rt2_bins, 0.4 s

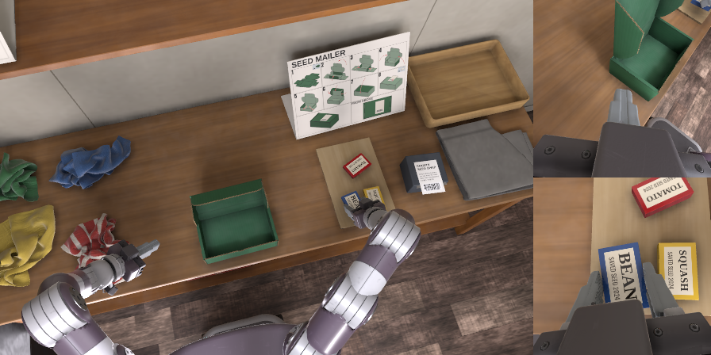R 441 -474 61, 58 8 -81, 15 -99 2, 53. L 427 155 199, 40 -67 -62, -86 -51 1, 0. Base. Camera 95 -93 1390, 36 -9 -93, -24 -97 0

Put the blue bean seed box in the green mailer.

0 117 196 171 128 127 118 123 127 129 128 128 128 128 255 128 128 128
